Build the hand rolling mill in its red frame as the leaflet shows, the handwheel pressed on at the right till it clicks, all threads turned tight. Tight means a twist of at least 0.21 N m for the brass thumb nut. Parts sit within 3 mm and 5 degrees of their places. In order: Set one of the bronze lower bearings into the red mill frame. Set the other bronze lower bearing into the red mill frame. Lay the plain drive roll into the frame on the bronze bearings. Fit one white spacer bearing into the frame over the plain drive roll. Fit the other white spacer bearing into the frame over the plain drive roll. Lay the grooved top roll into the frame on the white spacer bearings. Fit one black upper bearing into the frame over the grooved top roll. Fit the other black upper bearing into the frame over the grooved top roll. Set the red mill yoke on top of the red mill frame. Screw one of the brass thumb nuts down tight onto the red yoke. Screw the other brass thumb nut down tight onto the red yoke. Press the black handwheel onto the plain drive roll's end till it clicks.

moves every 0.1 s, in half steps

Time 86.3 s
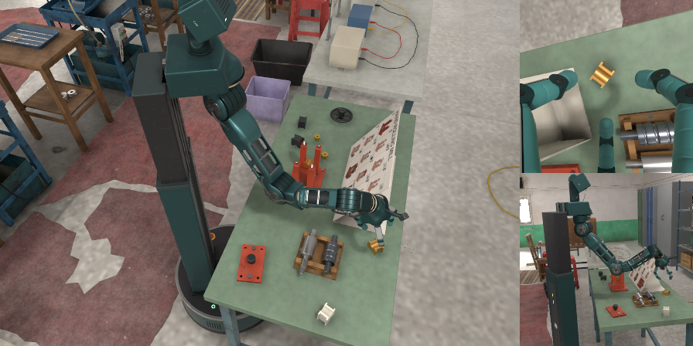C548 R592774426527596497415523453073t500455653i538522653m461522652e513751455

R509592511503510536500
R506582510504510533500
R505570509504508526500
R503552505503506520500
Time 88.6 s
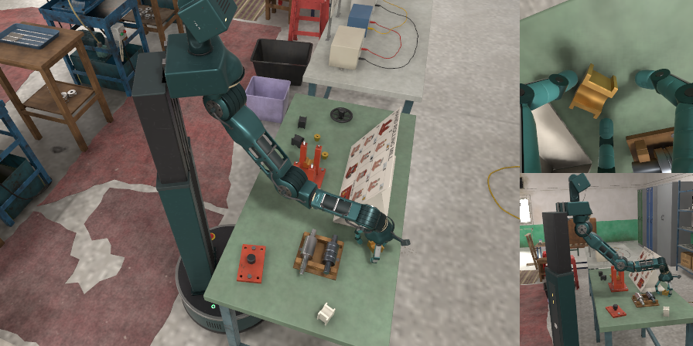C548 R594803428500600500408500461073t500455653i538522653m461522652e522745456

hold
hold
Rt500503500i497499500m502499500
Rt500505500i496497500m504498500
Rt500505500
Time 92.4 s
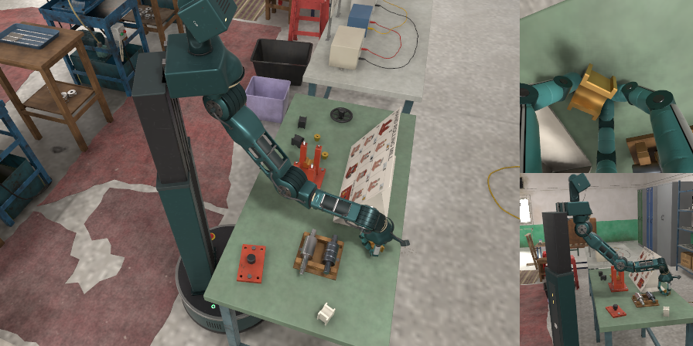C548 R594804428500600500408500461025t500460653i510506650m491505651e522745457

R500482500t500517495i492493494m512491492
R500464500t500518495i491493495m512490492
R500446500i492493495m511490492
R500434500t500517495i495494496m510490492
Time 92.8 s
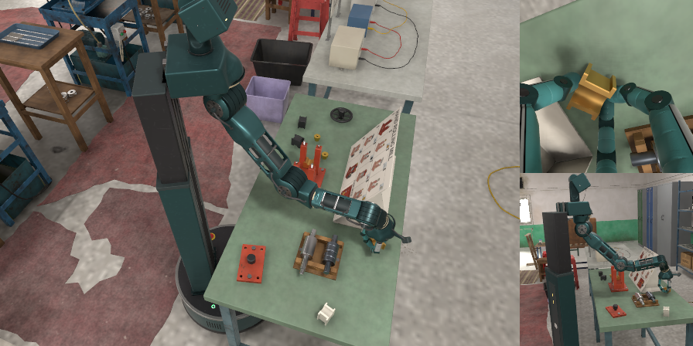C548 R594797428500600500408500461022t500460653i508504649m492504651e522745456

R500428500i495494496m509490493
R500428500i495493496m508490493
R500442500i496493497m508490493
R500458500i496493497m508489493
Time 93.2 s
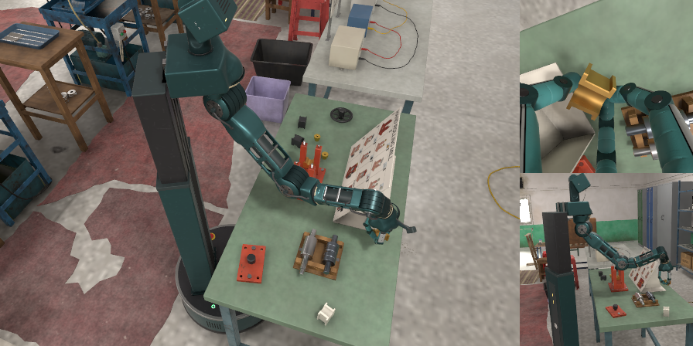C548 R594784428500600500408500461022t500460653i508504649m492504651e523743455

R500476500i496493497m507489494
Ri497492497m507489494
Ri497492497m507489494
Ri497492497m507488494
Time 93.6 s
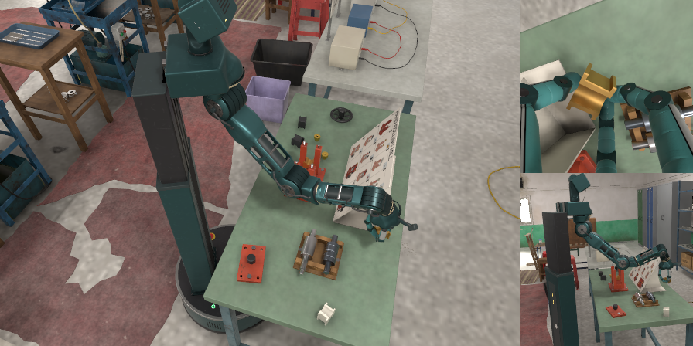C548 R594781428500600500408500461022t500460653i508505650m492504651e524742455

Ri498492497m506488494 B499500500
Rt500518495i498492497m506488494 B492500496
Ri498492497m506488494 B479500488
Ri499492497m506488493 B464501479
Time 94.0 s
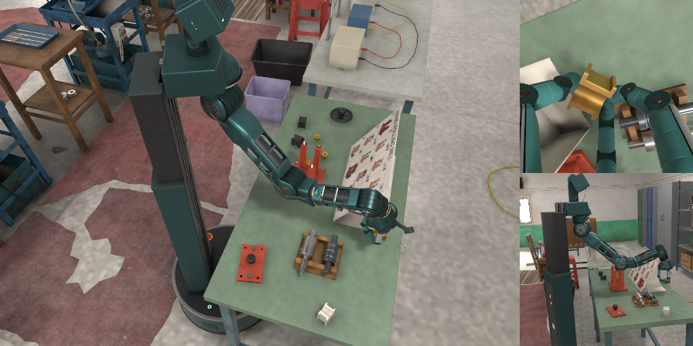C548 R588781425499600500407499462022t500460653i508505650m492504651e520742454

Ri499492498m505488494 B452501472
Ri499492498m505488494 B444502469
Ri499492497m505488494 B441502468
R488494503t500518494i500491497m505488494 B442502469
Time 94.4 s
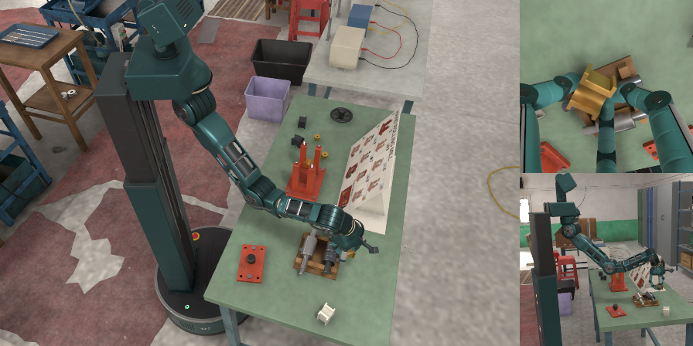C548 R558781410500600500404500471022t500460653i508505649m492504651e494743446

Ri500491497m505488494 B448501473
Ri500491498m505488494 B457501478
R504500507i500491498m505488494 B471501484
R506502501i500491498m505488494 B486500492
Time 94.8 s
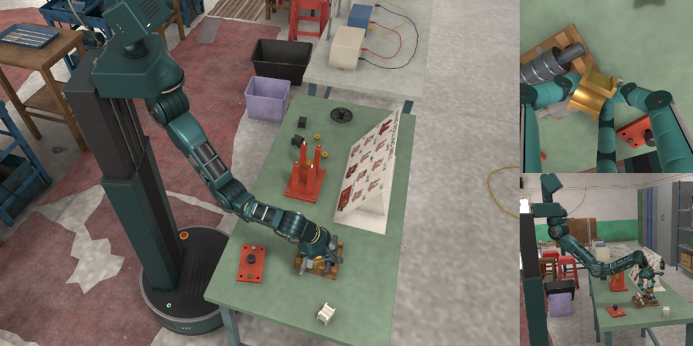C548 R535780403500600500403500477022t500460652i508505649m492505650e472743442

Ri500491498m505488495 B491500492
Ri500491498m505488495 B481500480
R494498501i500491498m505488494 B464501462
Ri500491498m505488494 B451502449
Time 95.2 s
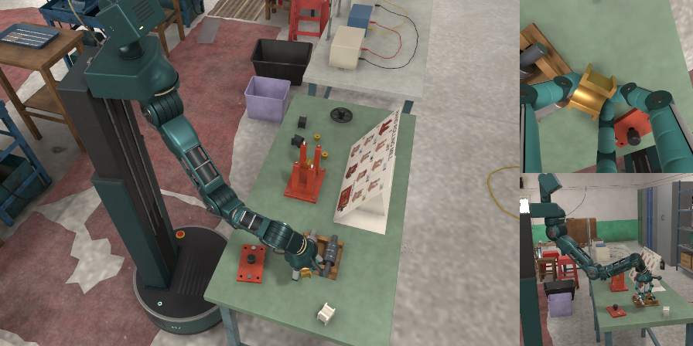C548 R521782394499600500401499485022t500460652i508505649m492505650e461743438

R477488500i500491498m505488494 B445503442
Ri500491498m505488495 B446503440
Ri500491498m505488495 B453503447
Ri500491498m505488495 B464502460
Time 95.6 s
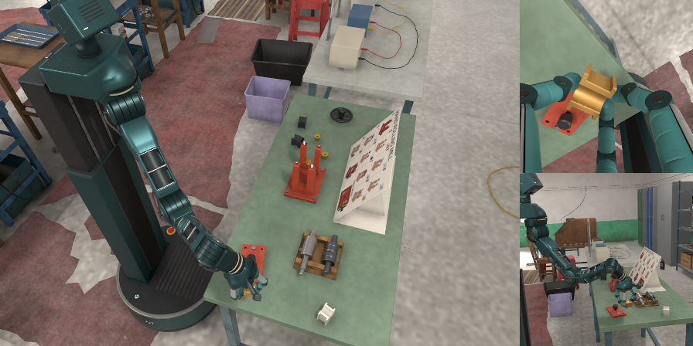C548 R479780379501600500400501502022t500460652i508505649m492505651e430743433

Ri500491498m505488494 B480501478
R507502503i500491498m505488494
R505500504i500491498m505488494
Ri500491498m505488495
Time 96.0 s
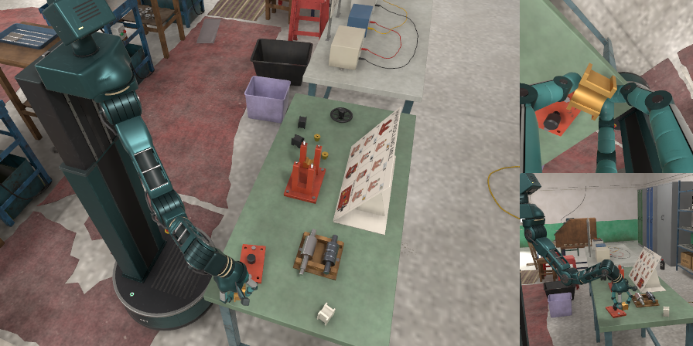C548 R476781378500600500400500503022t500460652i508505649m492505650e423743433

Ri500491498m505488495
Ri500491498m505488495
Ri500491498m505488494
Ri500491498m505488494
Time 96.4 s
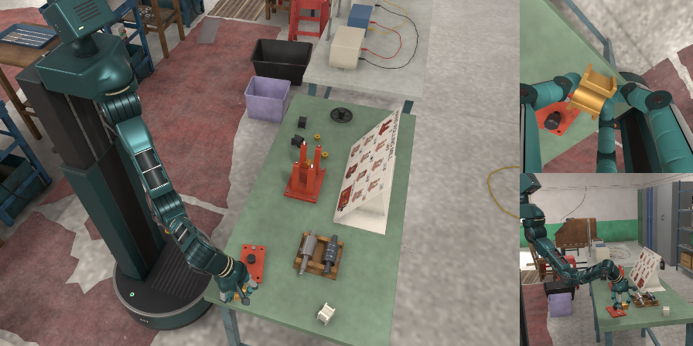C548 R475780378500600500400500504022t500460652i508505649m492505651e423743433

Ri500491498m505488494
Ri500491498m505488495
Ri500491498m505488495
R499490510500496500500i500491498m505488495
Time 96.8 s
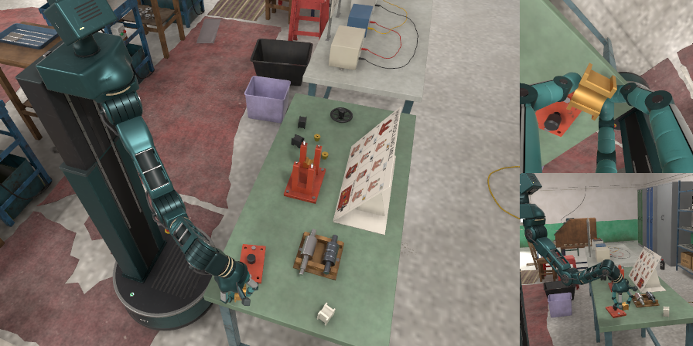C548 R476781378500600500400500504022t500460652i508505649m492505651e423743433

R505474520500492500500i500491498m505488494
R517462539499486498500i500491498m505488494
R531460561499478498500i500491498m505488494
R539462579500474500500i500491498m505488495
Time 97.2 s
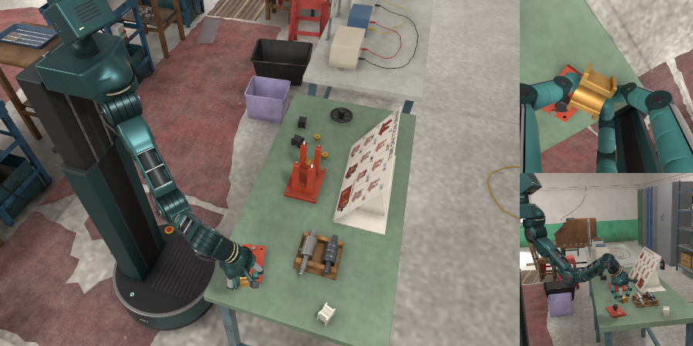C548 R481773388500600499400500490022t500460652i508505649m492505651e425744435

R543462589502472499500i500491498m505488495
R545466592502470499500i500491498m505488495
R545470592502470499500i500491498m505488494
R546472594502472499500i500491498m505488494
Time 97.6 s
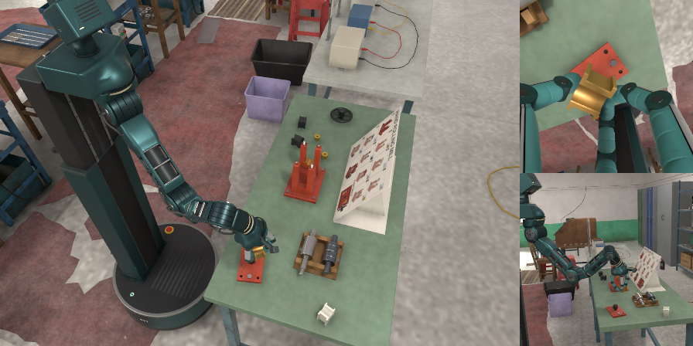C548 R490767405501600500404501472022t500460652i508505649m492505651e432744441

R546472594502472499500i500491498m505488494
R548474593502470499500i500491498m505488495
R546476594502470499500i500491498m505488495
R546478594500472500500i500491498m505488495
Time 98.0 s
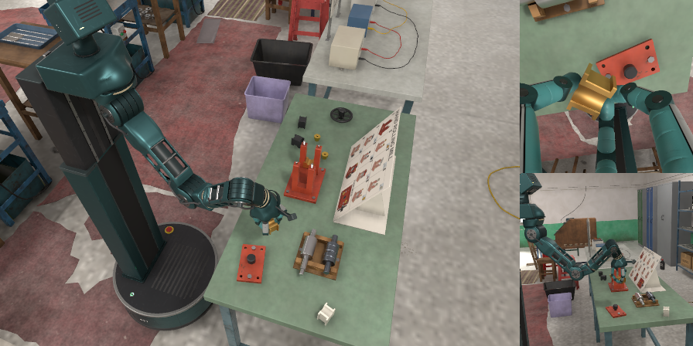C548 R500762424501600500412501452022t500460652i508505649m492505651e440743448

R546478594500472500500i500491498m505488494
R548480593502472499500i500491498m505488494
R546480594502470499500i500491498m505488494
R546482594502470499500i500491498m505488495
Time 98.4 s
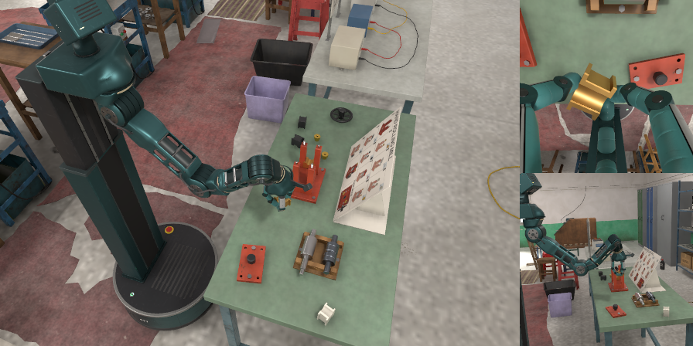C548 R512757447500600501427500432022t500460652i508505649m492505651e449740456

R546484594502470499500i500491498m505488495
R547484595501472497500i500491498m505488495
R547486595501472497500i500491498m505488494
R546488594502470499500i500491498m505488494
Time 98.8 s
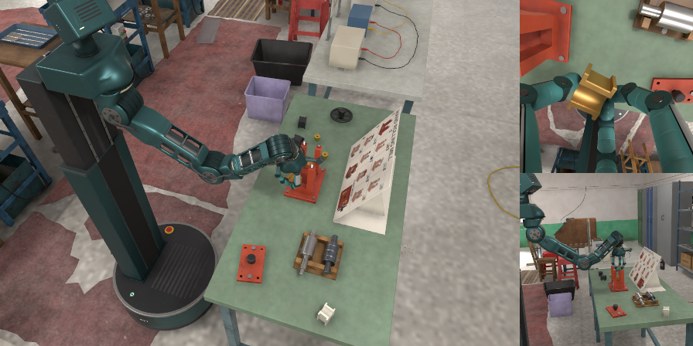C548 R523755467500600501443501418022t500460652i508505649m492505651e457734466

R546492594502470499500i500491498m505488494
R544496590502472499500i500491498m505488495
R541502585502474499500i500491498m505488495
R531508570501480497500i500491498m505488495
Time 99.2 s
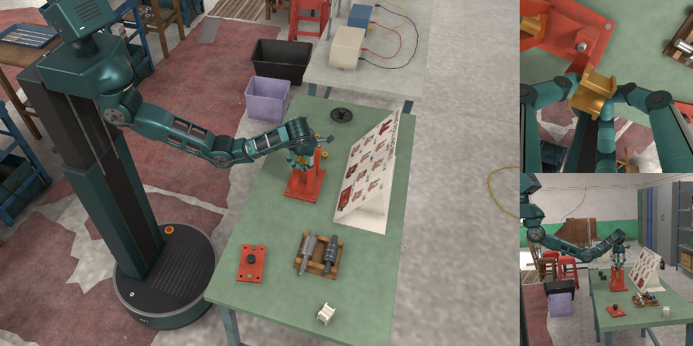C548 R533755484500600501459501409022t500460652i508505650m492505651e465726475

R519516547501484497500i500491498m505488494
R508516524502490499500i500491498m505488494
Ri500491498m505488494
R496500500i500491498m505488495
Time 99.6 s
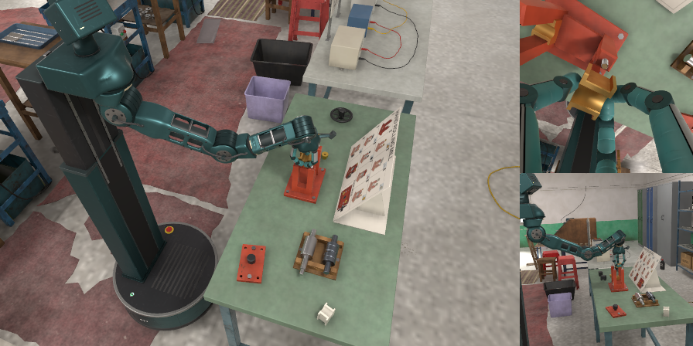C548 R536758490500600502466502406022t500460652i508505650m492505651e466723479

R494498501501500497500i500491498m505488495
R494498501i500491498m505488495
Ri500491498m505488494
R496502500i500491498m505488494
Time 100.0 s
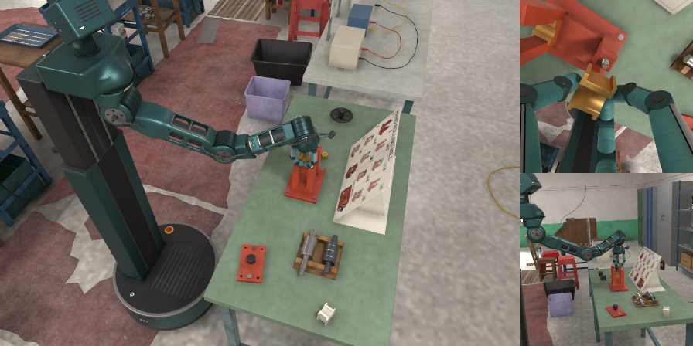C548 R536758490501600502467502406022t500460652i508505650m492505651e466724479

R494508501502500499500i500491498m505488494
R493514500i500491498m505488495
R493514500501500497500i500491498m505488495
R494510501i500491498m505488495
